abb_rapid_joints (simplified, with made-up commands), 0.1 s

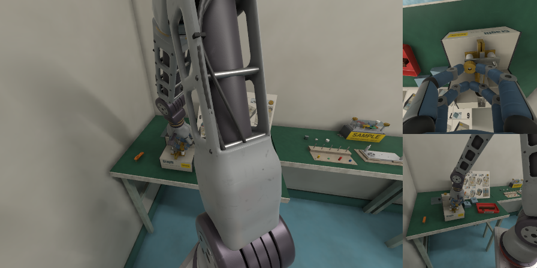R joints 26 19 130 -31 20 -23, 680 -242 927, 13 -26 -96, 90 44 0, 18, tips 18 -17 146, 18 17 146, -18 5 142, -18 -7 143. Torso joints 403. Base. Head -50 37. Camera 270 123 1388, 51 -62 -60, -77 -64 0
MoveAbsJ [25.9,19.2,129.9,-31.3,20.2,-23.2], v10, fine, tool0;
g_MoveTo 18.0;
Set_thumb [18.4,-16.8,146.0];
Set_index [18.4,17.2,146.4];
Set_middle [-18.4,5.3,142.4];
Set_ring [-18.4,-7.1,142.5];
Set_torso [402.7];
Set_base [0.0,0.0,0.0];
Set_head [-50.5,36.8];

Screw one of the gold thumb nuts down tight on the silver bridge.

MoveAbsJ [23.9,21.0,126.8,-32.8,28.6,2.3], v150, fine, tool0;
g_MoveTo 3.0;
Set_thumb [18.4,-6.1,141.9];
Set_index [18.4,0.3,140.2];
Set_middle [-18.4,0.7,140.4];
Set_ring [-18.4,-2.5,140.1];
Set_base [-0.1,0.1,0.0];
